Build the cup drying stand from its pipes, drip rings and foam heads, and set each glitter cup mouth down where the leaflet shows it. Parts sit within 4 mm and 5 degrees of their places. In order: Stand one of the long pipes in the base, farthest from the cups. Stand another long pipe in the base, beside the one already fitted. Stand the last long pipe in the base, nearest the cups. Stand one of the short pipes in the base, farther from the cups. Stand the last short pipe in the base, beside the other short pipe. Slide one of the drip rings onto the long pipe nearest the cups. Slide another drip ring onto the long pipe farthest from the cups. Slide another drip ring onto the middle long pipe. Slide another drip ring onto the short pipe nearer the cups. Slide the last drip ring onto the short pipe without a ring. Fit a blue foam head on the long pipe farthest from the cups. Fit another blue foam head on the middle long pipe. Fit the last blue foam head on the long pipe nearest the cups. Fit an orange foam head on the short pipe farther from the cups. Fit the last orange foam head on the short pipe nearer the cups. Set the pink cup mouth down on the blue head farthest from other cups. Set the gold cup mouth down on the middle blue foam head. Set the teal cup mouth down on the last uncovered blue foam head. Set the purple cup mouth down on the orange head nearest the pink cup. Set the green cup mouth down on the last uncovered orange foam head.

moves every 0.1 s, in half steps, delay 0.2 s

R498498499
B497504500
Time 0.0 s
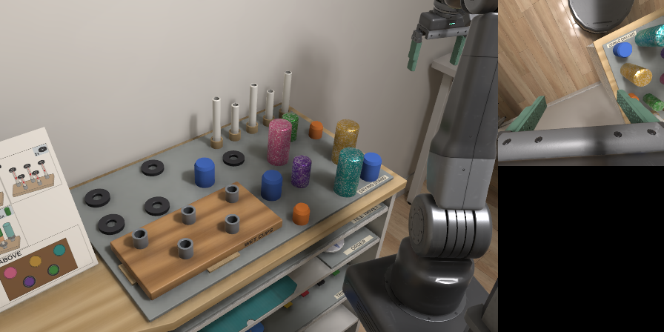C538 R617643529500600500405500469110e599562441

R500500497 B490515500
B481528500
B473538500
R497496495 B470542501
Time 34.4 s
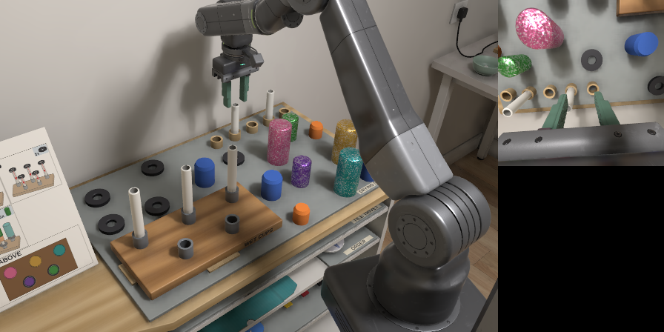C538 R498675537500600500422500438041e532575464

hold
hold
hold
hold
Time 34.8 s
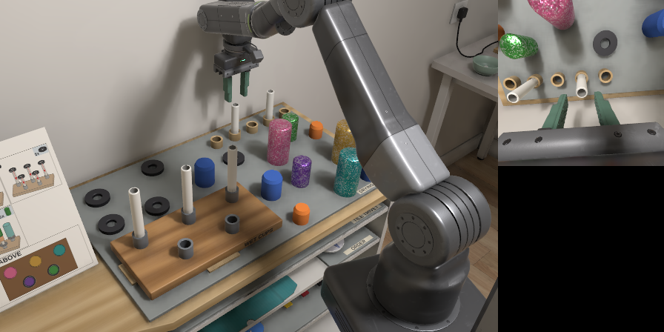C538 R499677545500600500422500438041e532579467

R500516500
R498538499
R500556497
R501562498
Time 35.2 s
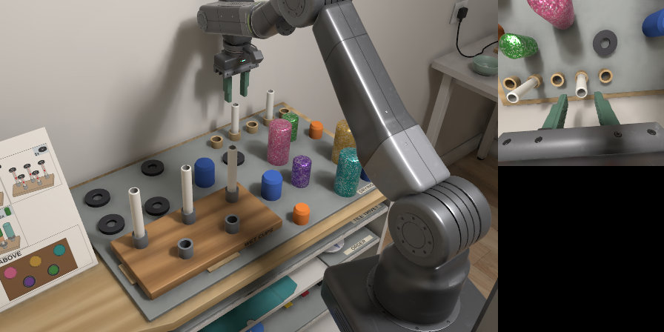C538 R498680545500600500422500438041e531581468

R501554498
R501538498
R503516497
R503504497
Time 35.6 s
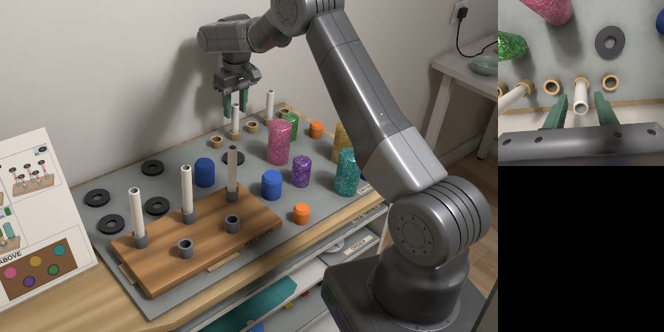C538 R498692545500600500422500438041e529586471

hold
R503498500500500500460
hold
hold
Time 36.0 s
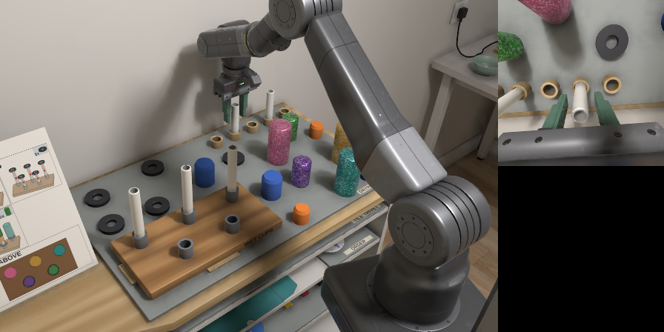C538 R498693545500600500422500438041e529586471

R501498498
hold
hold
R501494498
R501476498
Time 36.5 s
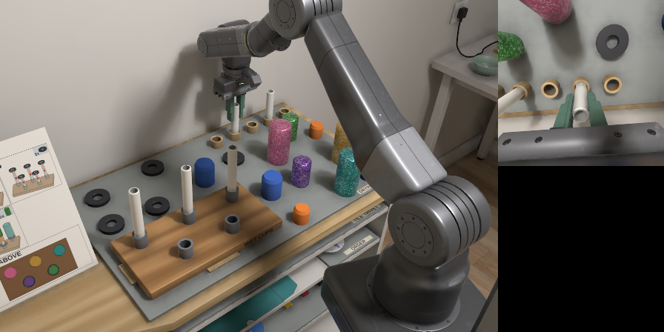C538 R498693545500600500422500438020e529586471

R501454496
R498434483
R496428468
R490434440
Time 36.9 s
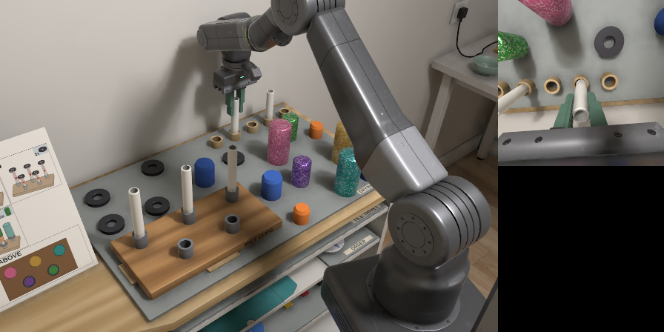C538 R498685543500600500422500438020e530581468

R485446415
R481452401
R481454398
R479456397
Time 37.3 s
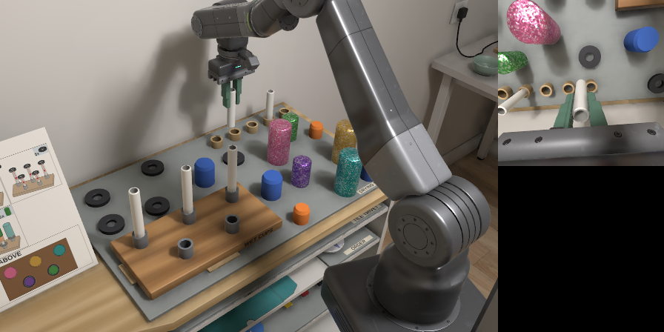C538 R495673527500600501422500438020e532568456

R480456395
R482454397
R482454397
R482454397
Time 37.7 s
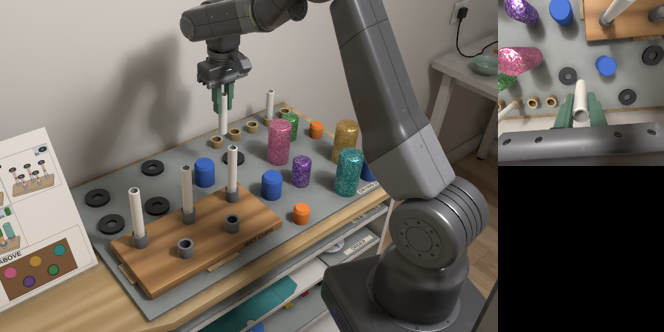C538 R490663505500600501422500438020e535556440

R480454398
R480456398
R481456398
R482456397
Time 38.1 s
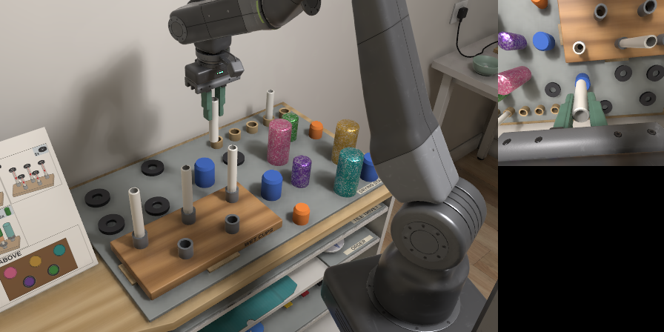C538 R485654483500600501422500438020e540548425

R482458397
R480470395
R481484398
R484512406
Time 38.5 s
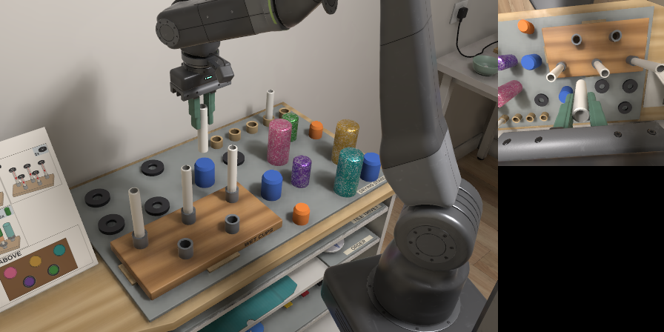C538 R481646461500600501422500438020e546543412

R485540418
R486568429
R489584439
R491590445
